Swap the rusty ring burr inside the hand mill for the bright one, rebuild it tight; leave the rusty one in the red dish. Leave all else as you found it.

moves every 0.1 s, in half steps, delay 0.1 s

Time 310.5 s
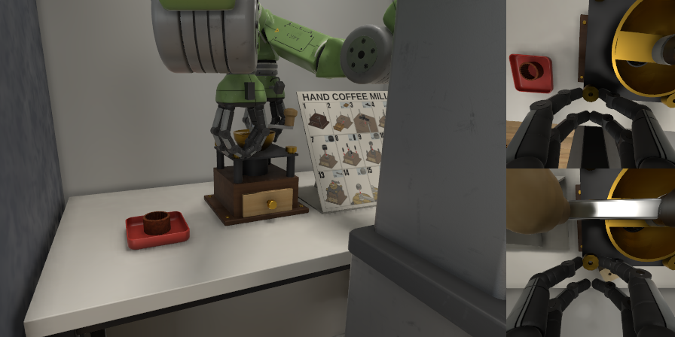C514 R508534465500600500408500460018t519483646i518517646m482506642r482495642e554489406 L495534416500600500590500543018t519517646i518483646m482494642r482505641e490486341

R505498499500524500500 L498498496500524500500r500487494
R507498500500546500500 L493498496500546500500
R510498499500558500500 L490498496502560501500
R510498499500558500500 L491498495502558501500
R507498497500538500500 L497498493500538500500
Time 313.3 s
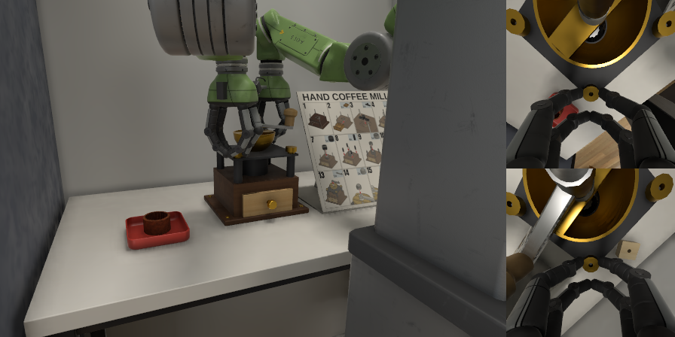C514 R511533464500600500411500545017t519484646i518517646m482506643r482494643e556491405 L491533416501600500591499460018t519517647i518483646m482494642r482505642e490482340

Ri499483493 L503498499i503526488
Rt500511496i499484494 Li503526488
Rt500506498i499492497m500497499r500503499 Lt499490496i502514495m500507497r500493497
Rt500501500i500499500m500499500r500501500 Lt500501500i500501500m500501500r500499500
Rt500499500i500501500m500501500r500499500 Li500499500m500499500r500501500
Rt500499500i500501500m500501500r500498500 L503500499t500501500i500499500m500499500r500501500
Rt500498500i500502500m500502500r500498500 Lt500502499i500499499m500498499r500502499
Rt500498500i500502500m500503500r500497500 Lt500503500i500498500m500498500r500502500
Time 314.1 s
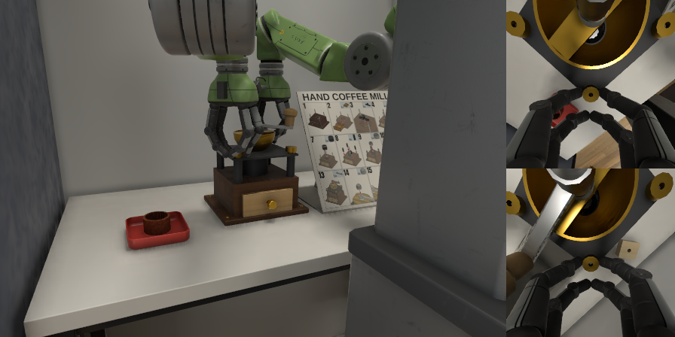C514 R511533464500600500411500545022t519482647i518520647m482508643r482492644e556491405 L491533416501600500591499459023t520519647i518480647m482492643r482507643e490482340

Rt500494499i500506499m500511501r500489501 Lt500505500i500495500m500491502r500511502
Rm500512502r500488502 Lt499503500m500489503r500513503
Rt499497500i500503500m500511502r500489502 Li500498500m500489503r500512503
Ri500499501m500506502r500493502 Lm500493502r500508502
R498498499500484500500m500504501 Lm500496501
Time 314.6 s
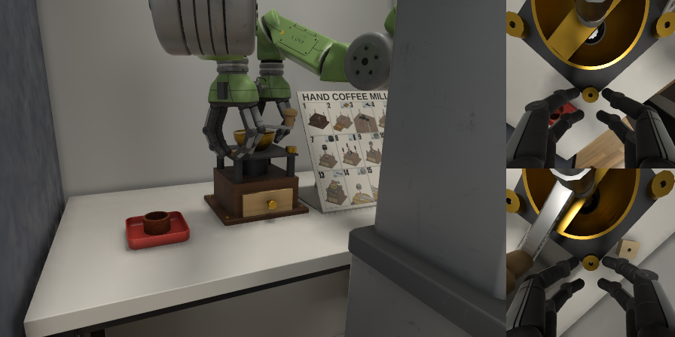C514 R512533464500600500411500545033t519476646i518525646m482520645r482480645e556491405 L491533416501600500591499459031t519523646i518476647m482480646r482520645e490482340

R495498501500458500500m500502501 Lr500503501
R492498502500440500500 Lm500498500
R491498499500432500500r500499500
R492498498500446500500
R497498498500472500500
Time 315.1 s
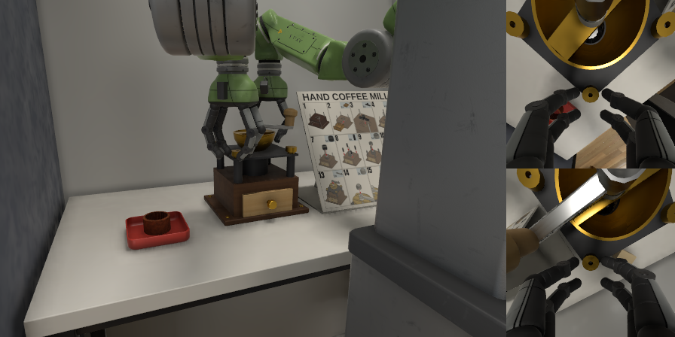C514 R510533465501600500400501504031t518476647i518523647m482523647r482477646e555490406 L491533416501600500591499459031t519523646i518476647m482477646r482523646e490482340

hold
hold
hold
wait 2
R502500501
hold
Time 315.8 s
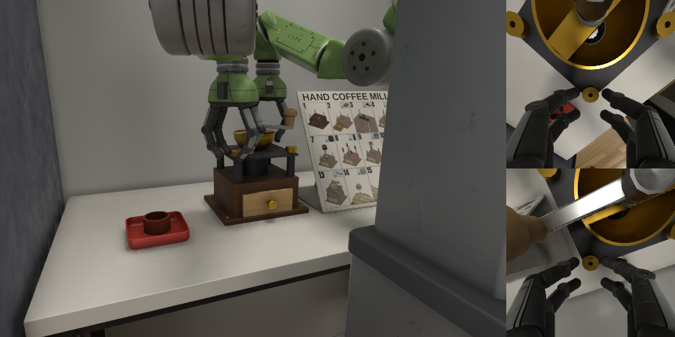C514 R509533465501600500400501497031t518476647i518523647m482523647r482477646e555490406 L491533416501600500591499459031t519523646i518476647m482476646r482523646e490482340

hold
hold
Rt500505500i500494500m500495500r500505500
hold
Rt500505500i500494500m500495500
Rt500505500i500499500m500495500r500505500
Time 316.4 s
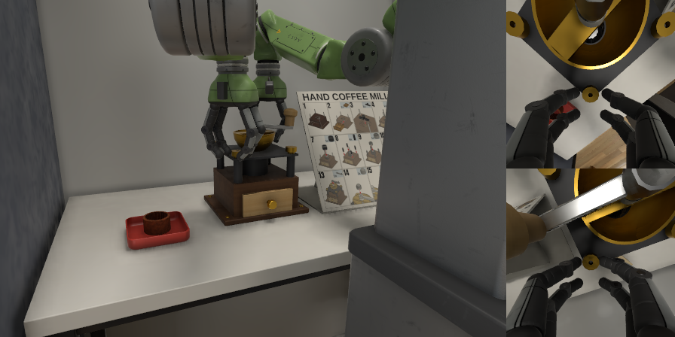C514 R509533465501600500400501497022t518481647i518519647m482519647r482481646e555490406 L491533416501600500591499459031t519523646i518476647m482476646r482523646e490482340

Rt500502499i500496498m500497499r500502499
Rt500508497i500486495m500489496r500511496
Rt500514494i500476490m500481491r500519492
Rt500517492i500472487m500479489r500522490
R504498498502512501500m500486493r500514493
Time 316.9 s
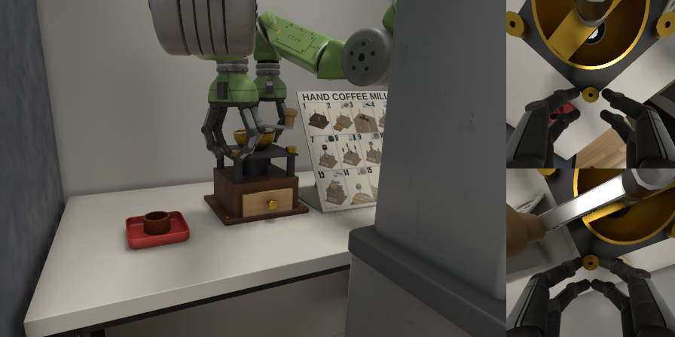C514 R509534465501600500400501497018t518483646i518517646m482505641r482494642e555490406 L491533416501600500591499459031t519523646i518476647m482476646r482523646e490482340

R507498497502536501500t500518492i500472487m500487494r500513494
R509498496500554500500
R512498496500560500500
R509498496500548500500
R507498497500526500500
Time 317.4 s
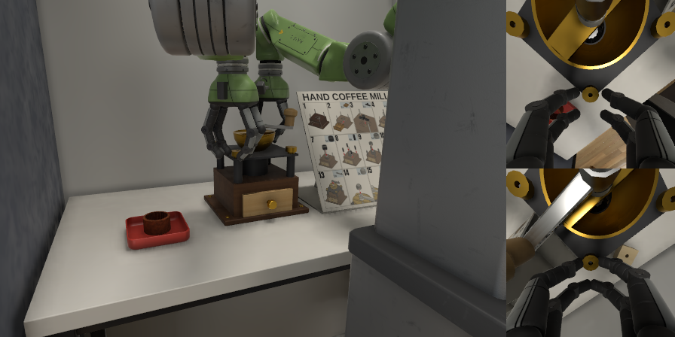C514 R511534465500600500407500536018t517484646i518517647m482505642r482494642e556491405 L491533416501600500591499459031t519523646i518476647m482476646r482523646e490482340

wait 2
Rt501514495i500478491m500490495r500510495 Lt500503500i500498500m500498500r500503500
Rt500505499i500492498m500496499r500504499
Rt500499500i500501500m500501500r500499500 Lm500498500
Rm500501500r500499500
Rt500498499i500501499m500502499r500498499
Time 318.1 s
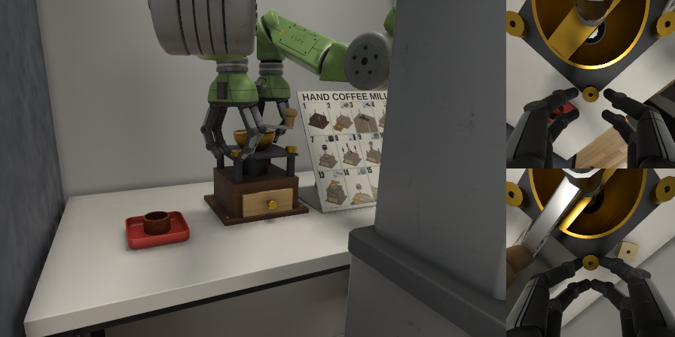C514 R511533464500600500408500539022t517482646i518520647m482507643r482492643e556491405 L491533416501600500591499459036t519526646i518474647m482474646r482526646e490482340

Rt500498500i500501500m500502500r500498500
Rt501494500i500504499m500508501r500492501
Rt501493500i500507499m500514503r500486503
Rt501495500i500506499m500514503r500486503
Ri500503500m500511502r500490502
R499496497m500506502r500494502 L501498498
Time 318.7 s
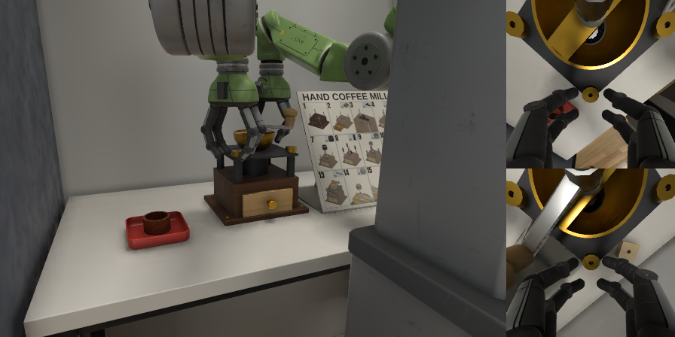C514 R512534465500600500408500539036t518475646i518527646m482521645r482479645e556491405 L491533416501600500591499459036t519526646i518474647m482474646r482526646e490482340

R499488497t501500500r500497501 L501492498
R498478499m500502501 L499482497500496500500
R491462504i500499500r500499500 L496468491500484500500
R479448508 L489456484499474502500
R458432514 L471452466499464502500
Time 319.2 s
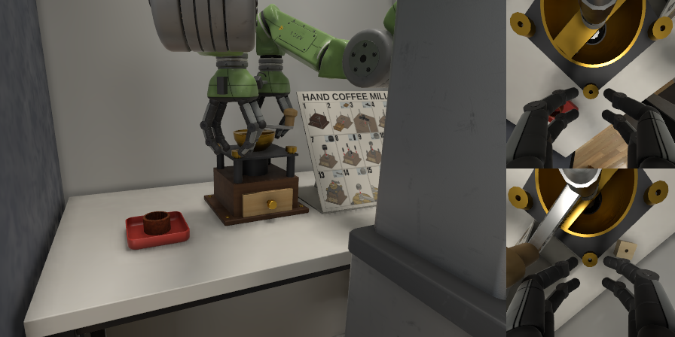C514 R510528465500600500408500539036t519474646i518526646m482525647r482474646e554488407 L490529415501600500594499465036t519526646i518474647m482474646r482526646e490479339

R441422520 L457452452500456500500
R429412517 L450452448500454500500
R432412503e465458523 L452452452499456502500e503486472
R475436461 L460458459499464502500
R523468416 L470468468497476501500
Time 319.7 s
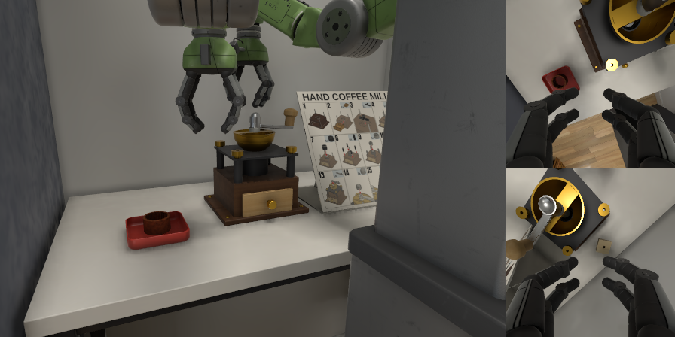C514 R495508468500600501408500539036t519474646i518526646m482526647r482474646e544473413 L479516404500600501600500502036t519526646i518474647m482474646r482526646e490475330

R560494391 L483480478497488501500
R571506388 L492486486e501502503
R572512389
R570514393
R573516397
